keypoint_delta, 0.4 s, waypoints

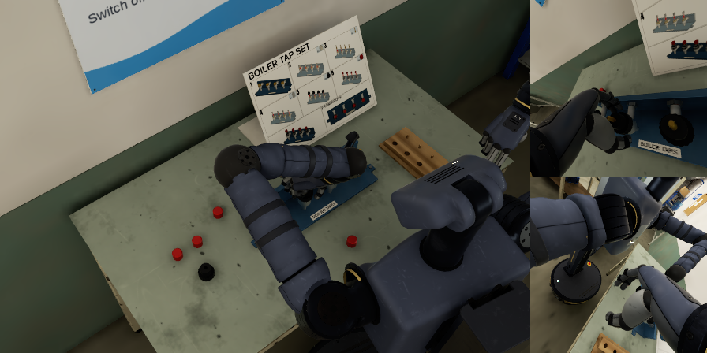R 553 1047 799, 0 100 0, -70 0 -71, 53, tips 15 13 124, 24 81 125, 6 81 125, -10 40 66, -22 39 60. L 110 1234 837, 0 100 0, 94 0 -34, 51, tips 15 -13 124, 24 -79 125, 6 -80 126, -10 -40 66, -21 -39 60. Base. Camera 2139, 0 81 58, 100 0 0

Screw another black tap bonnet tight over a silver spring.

R500500500504500502497500496t500500500i501500500m500500500r500500500l500500500 L501500500495500502503500497t500496500i500503500m500504500r500500500l500500500
